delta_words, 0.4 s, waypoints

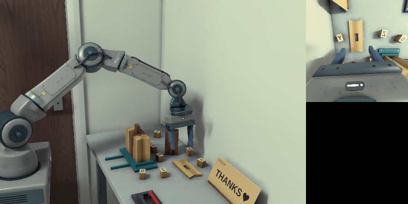R 122 611 1255, 11 97 -23, -89 0 -46, 73. Camera 703, 0 33 95, 100 -1 0

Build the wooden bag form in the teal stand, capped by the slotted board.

R right 6 down 76 near 8 tipaway 1 cw 2
